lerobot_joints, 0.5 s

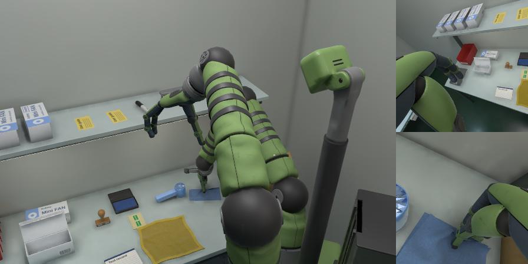R joints 38 44 -2 109 -119 36 137, 479 -615 17, -10 1 -99, 36 -93 -5, 0, tips 16 34 146, 16 45 143, 6 36 73. L joints -61 4 4 90 -42 86 60, 361 -13 708, 0 0 -100, -100 0 0, 118, tips 15 27 141, 23 -110 144, 6 -110 144. Torso joints 532. Camera 14 813 1283, 28 -80 -53, -94 -34 1
{"right_j1.pos": 38.3, "right_j2.pos": 44.2, "right_j3.pos": -2.2, "right_j4.pos": 109.1, "right_j5.pos": -118.7, "right_j6.pos": 35.8, "right_j7.pos": 137.2, "right_grip.pos": 0, "right_thumb_x.pos": 16.2, "right_thumb_y.pos": 33.9, "right_thumb_z.pos": 146.1, "right_index_x.pos": 15.6, "right_index_y.pos": 45.4, "right_index_z.pos": 143.1, "right_middle_x.pos": 6.4, "right_middle_y.pos": 35.6, "right_middle_z.pos": 72.6, "left_j1.pos": -60.7, "left_j2.pos": 4.0, "left_j3.pos": 3.7, "left_j4.pos": 89.7, "left_j5.pos": -41.8, "left_j6.pos": 86.5, "left_j7.pos": 60.5, "left_grip.pos": 100, "left_thumb_x.pos": 15.1, "left_thumb_y.pos": 27.5, "left_thumb_z.pos": 140.9, "left_index_x.pos": 23.1, "left_index_y.pos": -110.2, "left_index_z.pos": 143.8, "left_middle_x.pos": 6.1, "left_middle_y.pos": -110.3, "left_middle_z.pos": 143.7, "t1.pos": 532.4}

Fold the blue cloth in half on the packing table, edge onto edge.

{"right_j1.pos": 37.3, "right_j2.pos": 41.3, "right_j3.pos": -2.0, "right_j4.pos": 111.9, "right_j5.pos": -117.2, "right_j6.pos": 36.3, "right_j7.pos": 136.4, "right_grip.pos": 0, "right_thumb_x.pos": 15.3, "right_thumb_y.pos": 43.3, "right_thumb_z.pos": 145.4, "right_index_x.pos": 16.7, "right_index_y.pos": 37.0, "right_index_z.pos": 139.4, "right_middle_x.pos": 6.4, "right_middle_y.pos": 35.9, "right_middle_z.pos": 67.6, "left_j1.pos": -60.7, "left_j2.pos": 4.0, "left_j3.pos": 3.7, "left_j4.pos": 89.8, "left_j5.pos": -41.8, "left_j6.pos": 86.5, "left_j7.pos": 60.5, "left_grip.pos": 100, "left_thumb_x.pos": 15.1, "left_thumb_y.pos": 27.5, "left_thumb_z.pos": 140.9, "left_index_x.pos": 23.2, "left_index_y.pos": -110.2, "left_index_z.pos": 143.8, "left_middle_x.pos": 6.1, "left_middle_y.pos": -110.3, "left_middle_z.pos": 143.7, "t1.pos": 532.5}
